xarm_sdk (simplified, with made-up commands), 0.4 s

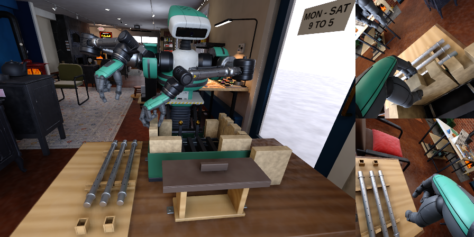R 460 -332 283, 1 0 -100, 70 -71 1, 20, tips 15 23 124, 15 71 126, 7 43 74, -10 40 66, -22 39 59. L 468 -175 179, 1 1 -100, 1 100 1, 24, tips 15 -28 124, 23 -67 125, 6 -67 125, -10 -43 56, -22 -42 51. Base. Camera 1072 -157 455, -92 12 -38, 11 99 4
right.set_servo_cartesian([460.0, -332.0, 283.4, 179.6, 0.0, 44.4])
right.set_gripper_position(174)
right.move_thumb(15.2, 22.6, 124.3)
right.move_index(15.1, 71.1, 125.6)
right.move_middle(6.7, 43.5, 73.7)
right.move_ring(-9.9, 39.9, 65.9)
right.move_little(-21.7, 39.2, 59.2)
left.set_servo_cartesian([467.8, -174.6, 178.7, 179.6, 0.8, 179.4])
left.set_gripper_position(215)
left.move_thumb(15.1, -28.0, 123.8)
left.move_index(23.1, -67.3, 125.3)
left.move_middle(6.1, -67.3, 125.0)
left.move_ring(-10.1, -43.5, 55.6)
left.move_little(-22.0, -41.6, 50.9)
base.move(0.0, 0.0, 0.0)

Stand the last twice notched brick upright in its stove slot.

right.set_servo_cartesian([459.4, -332.1, 284.0, 179.5, -0.1, 44.4])
right.set_gripper_position(177)
right.move_thumb(15.4, 22.5, 124.3)
right.move_index(15.1, 71.5, 124.9)
right.move_middle(6.6, 43.5, 73.9)
right.move_ring(-9.9, 39.9, 65.2)
right.move_little(-21.5, 39.2, 59.3)
left.set_servo_cartesian([465.8, -173.7, 175.1, 179.5, 0.7, 179.3])
left.set_gripper_position(83)
left.move_thumb(18.5, -54.5, 113.8)
left.move_index(21.9, -52.5, 120.6)
left.move_middle(5.7, -55.3, 120.5)
left.move_ring(-10.4, -42.9, 55.7)
left.move_little(-21.5, -41.6, 50.9)
base.move(0.0, -0.1, 0.0)
